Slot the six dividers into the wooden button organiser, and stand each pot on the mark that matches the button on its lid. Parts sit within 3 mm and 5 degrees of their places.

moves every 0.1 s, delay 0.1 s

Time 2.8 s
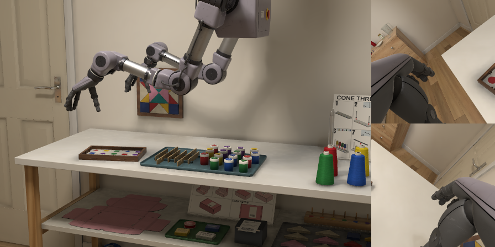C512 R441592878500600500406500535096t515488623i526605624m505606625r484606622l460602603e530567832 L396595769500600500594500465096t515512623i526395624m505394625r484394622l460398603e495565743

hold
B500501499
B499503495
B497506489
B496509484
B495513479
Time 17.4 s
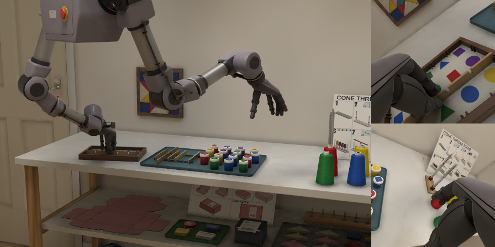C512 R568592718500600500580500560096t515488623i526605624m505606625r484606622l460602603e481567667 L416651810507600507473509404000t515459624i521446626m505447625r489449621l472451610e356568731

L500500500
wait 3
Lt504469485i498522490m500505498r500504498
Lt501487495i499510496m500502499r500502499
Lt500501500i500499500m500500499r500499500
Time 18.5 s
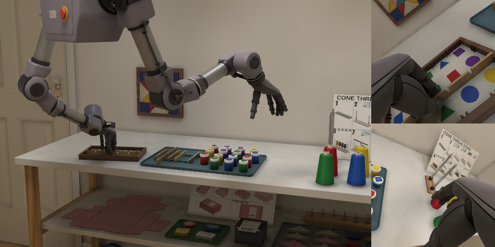C512 R568592718500600500580500560096t515488623i526605624m505606625r484606622l460602603e481567667 L416651810507600507473508404002t515462625i521444627m505446625r489447621l471451610e356568731

Lt500505500i501492500m500494500r499494500l499494500
Lt500507499i501490499m500493500r499493500l498490500
Lt500504500i500496499m500496500l499494500
Li500501499m500499500l499495500
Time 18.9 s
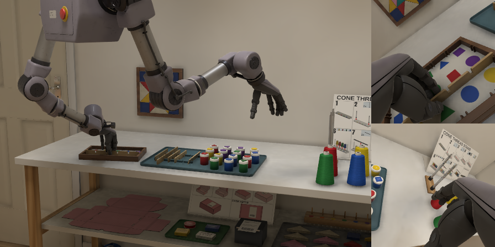C512 R568592718500600500580500560096t515488623i526605624m505606625r484606622l460602603e481567667 L416651810507600507473508404014t515467624i522436626m505439625r488441621l470443610e356568731

Ll499496500
L500499500i500502500
L500491500
L500481500500501500500r500499500
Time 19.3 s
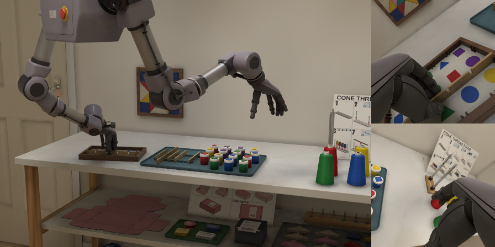C512 R568592718500600500580500560096t515488623i526605624m505606625r484606622l460602603e481567667 L416650810507600507473508404013t515467625i522439625m505439625r488440621l469438610e356568731

L505478500500506500500
L512480499501513500500
L519486498501517500500
L523492498501518500500
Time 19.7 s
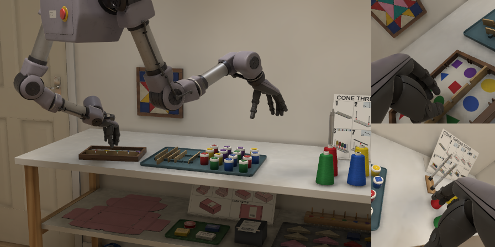C512 R568592718500600500580500560096t515488623i526605624m505606625r484606622l460602603e481567667 L419641810508599507460509409013t515467625i522439626m505439625r488439621l469438610e353567730

L526496498501519500500
L527498498500519500500
L526500498500518500500
L526500498501518500500
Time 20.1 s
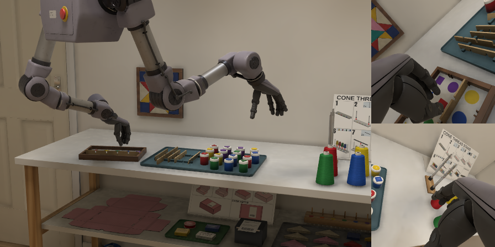C512 R568592718500600500580500560096t515488623i526605624m505606625r484606622l460602603e481567667 L431640809509599505436510423013t515467625i522439626m505439625r488439621l469438610e357568732

L526500497501519500500
L526499497501519500500
L526499498501518500500
L526500498500518500500
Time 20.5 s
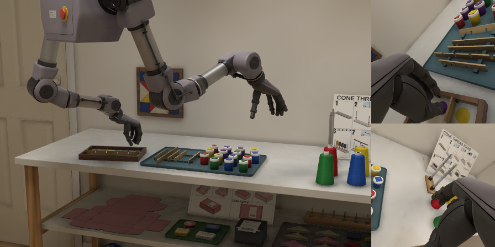C512 R568592718500600500580500560096t515488623i526605624m505606625r484606622l460602603e481567667 L443640808511599504418511445013t515467625i522439626m505439625r488439621l469438610e363571736

L526500498500519500500
L525499499501519499500
L526499499501519499500
L526500498500519500500
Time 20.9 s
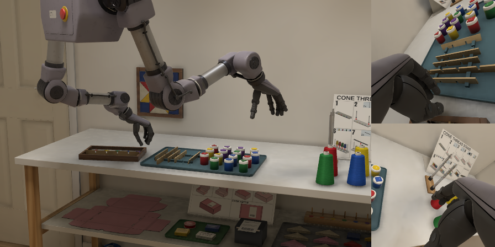C512 R568592718500600500580500560096t515488623i526605624m505606625r484606622l460602603e481567667 L454640807512599502405512470013t515467625i522439626m505439625r488439621l469438610e371572743

L526500498500518500500
L526500498500518499500
L526500498500518499500
L526500498501518499500
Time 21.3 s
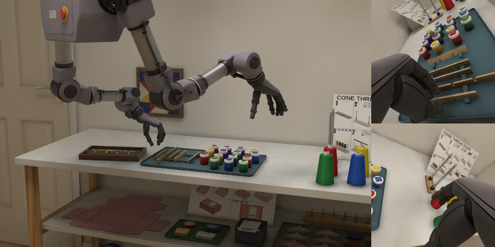C512 R568592717500600500580500560096t515488623i526605624m505606625r484606622l460602603e481567667 L466640806513599499401513498013t515467625i522439626m505439625r488439621l469438610e382572750

L525502498501518499500
L524505498500518500500
L518511499500516500500
L510516500500513499500
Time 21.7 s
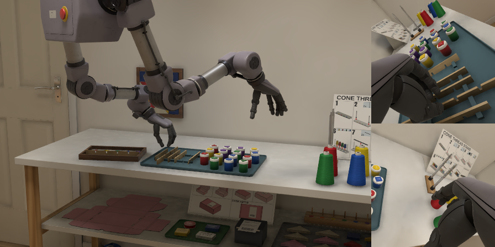C512 R568592718500600500580500560096t515488623i526605624m505606625r484606622l460602603e481567667 L477642805513599496404514525013t515467625i522439626m505439625r488439621l469438610e396571758

L504513500500508500500
hold
L500501499
L499501499500500500500
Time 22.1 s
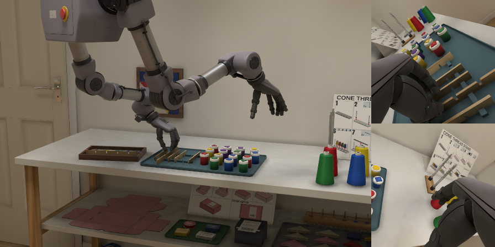C512 R568592718500600500580500560096t515488623i526605624m505606625r484606622l460602603e481567667 L479646805513599495407514535013t515467625i522439626m505439625r488439621l469438610e403568763

hold
hold
L499505501
L499511500
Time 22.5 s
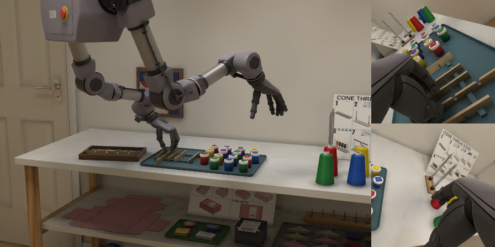C512 R568592718500600500580500560096t515488623i526605624m505606625r484606622l460602603e481567667 L479646804513599495407514535013t515467625i522439626m505439625r488439621l469438610e403568763

L500513500
L501511500
L500507500
hold
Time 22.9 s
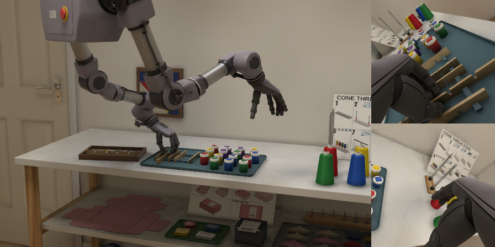C512 R568592718500600500580500560096t515488623i526605624m505606625r484606622l460602603e481567667 L479651804513599495407514535013t515467625i522439626m505439625r488439621l469438610e406567764

hold
Lt500498500i500502500m500500501l500502500
Lt500495500i500505500m500503501r500504500l501505500
Lt500494500i499506500m500504501l501506500
Lt500495500i499506500m500505500r500504500l501506500
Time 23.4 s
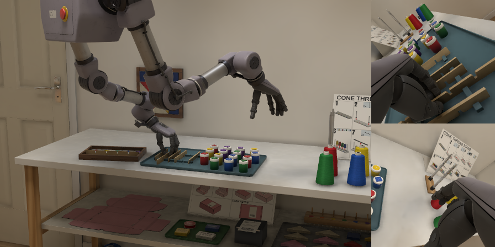C512 R568592718500600500580500560096t515488623i526605624m505606625r484606622l460602603e481567667 L479651804513599495407514535008t515464625i521442626m505441626r488441621l469441610e406567765

Lt500495500i499506500m500506500r500504500l501506500
Lt500499500i500502500m500506500r500504500
Lt501489496i499507497m500503498r501506500l501505500
Lt503474488i499513493m500505496r501507500
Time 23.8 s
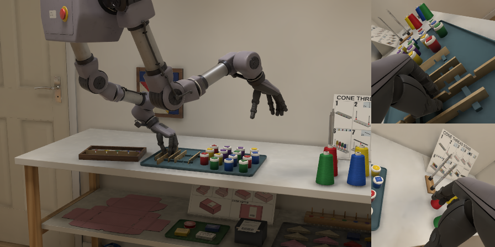C512 R568592718500600500580500560096t515488623i526605624m505606625r484606622l460602603e481567667 L479652804513599495407514535001t515463625i521446626m505447626r489446621l471448610e406566765

L500499500t505463479i498519490m500507494r501507498
L500490500t505464480
L500478500i498520491m500509496r501508496
L496475501500495500500i498521490
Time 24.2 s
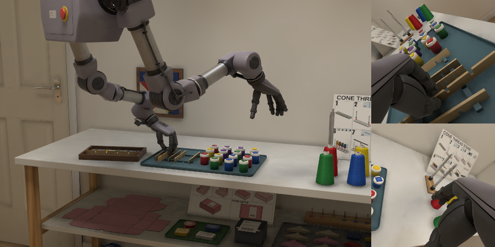C512 R568592718500600500580500560096t515488623i526605624m505606625r484606622l460602603e481567667 L478648804513599495407514535000t515459624i521446626m505446624r489447622l471450610e405567764

L491478503500489500500t505467482i498523489r500506497
L484486504500485500500
L478493506500482500500
L475498507500481500500
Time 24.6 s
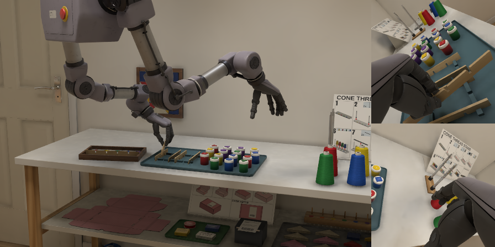C512 R568592718500600500580500560096t515488623i526605624m505606625r484606622l460602603e481567667 L473640806513599498403513518000t515459624i521446626m505447625r489449621l471450610e394571758

L475500507500481500500
L475500507500481501500
L475500507500481501500
L475500508500481500500
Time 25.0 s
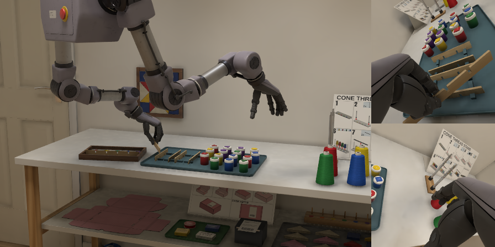C512 R568592717500600500580500560096t515488623i526605624m505606625r484606622l460602603e481567667 L462640809512599501401513489000t515459624i521446626m505447625r489449621l471450610e381572752

L475501507501481500500
L475501507501481501500
L476501506500481501500
L476500507500481501500
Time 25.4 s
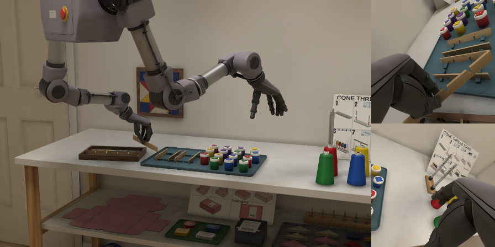C512 R568592717500600500580500560096t515488623i526605624m505606625r484606622l460602603e481567667 L451640813511599505409512461000t515459624i521446626m505447625r489449621l471450610e372572746

L476500507500481501500
L476501507500480500500
L475501508500480500500
L475501507500481501500
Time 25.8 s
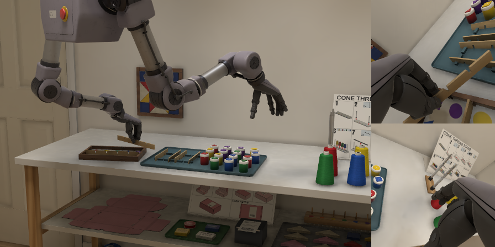C512 R568592718500600500580500560096t515488623i526605624m505606625r484606622l460602603e481567667 L440640816509599507424512436000t515459624i521446626m505447625r489449621l471450610e365571741

L476500508500481501500
L476500507500481501500
L475500507500481501500
L475501507500480501500
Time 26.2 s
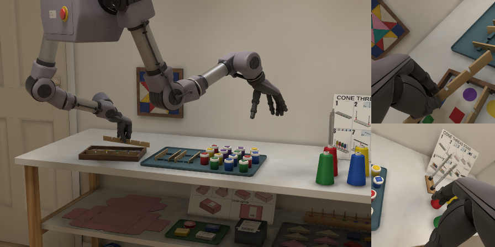C512 R568592718500600500580500560096t515488623i526605624m505606625r484606622l460602603e481567667 L429640820505599509445510417000t515459624i521446626m505447625r489449621l471450610e361570739

L476501508500481500500
L480507507500483500500
L486513504500487500500
L494511502500492500500
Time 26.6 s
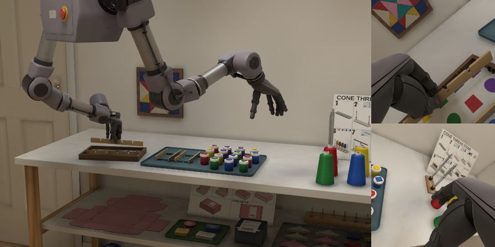C512 R568592718500600500580500560096t515488623i526605624m505606625r484606622l460602603e481567667 L419642823502599510469510405000t515459624i521446626m505447625r489449621l471450610e358569739

hold
hold
hold
hold
L499500499501501498500t506467482i498524488m500507496
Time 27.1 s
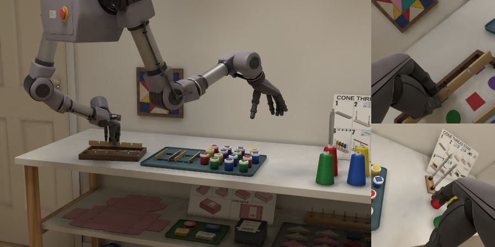C512 R568592718500600500580500560096t515488623i526605624m505606625r484606622l460602603e481567667 L418644823502599510473510404000t515459624i521446626m505447625r489449621l471450610e359569739

L497500498502503496500
L497502498502503497500
L499504499501502499500
L501505500
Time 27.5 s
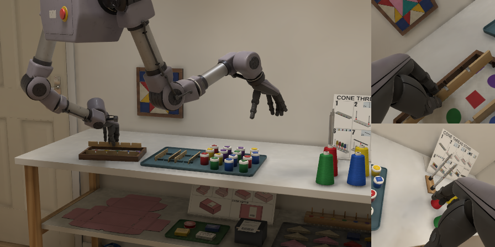C512 R568592718500600500580500560096t515488623i526605624m505606625r484606622l460602603e481567667 L418644822506599512471513405000t516459624i521446626m505447625r489449621l471450610e357568739

L501505500
L500505500
L500505500
L500505500
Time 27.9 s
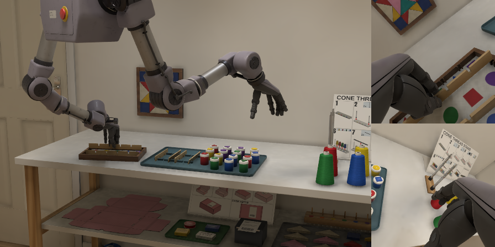C512 R568592718500600500580500560096t515488623i526605624m505606625r484606622l460602603e481567667 L418647822506599512470513405000t516459624i521446626m505447625r489449621l471450610e358569739

L500505500
L500505500
L500505500t504467483m500506497r500506497
L500505500
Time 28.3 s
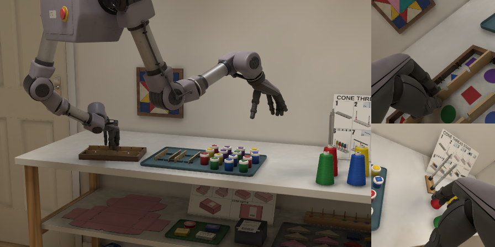C512 R568592718500600500580500560096t515488623i526605624m505606625r484606622l460602603e481567667 L418649822506599512470513405000t516459624i521446626m505447625r489449621l471450610e359569739

L500504500
L500504500
L500505500
hold
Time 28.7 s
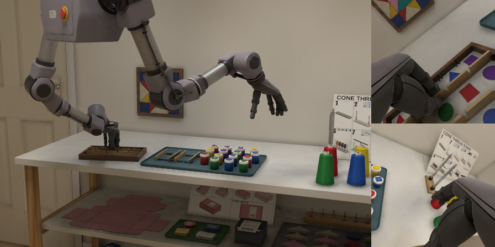C512 R568592718500600500580500560096t515488623i526605624m505606625r484606622l460602603e481567667 L418651822506599512470513405000t515459624i521446626m505447625r489449621l471450610e360569739

hold
L500500500
hold
hold
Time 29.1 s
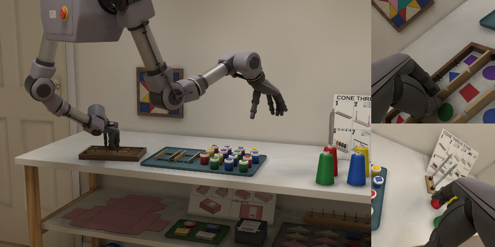C512 R568592718500600500580500560096t515488623i526605624m505606625r484606622l460602603e481567667 L418651822506599512470513405000t515459624i521446626m505447625r489449621l471450610e360569739

hold
Lt504469484i498523489r500505497
Lt502484494i499511496m500503499r500502499
Lt500501500i500499500m500499500r500500501
Lr500499500l500499500
hold
Lt500500499i500499500m500499500r500499499l500498500
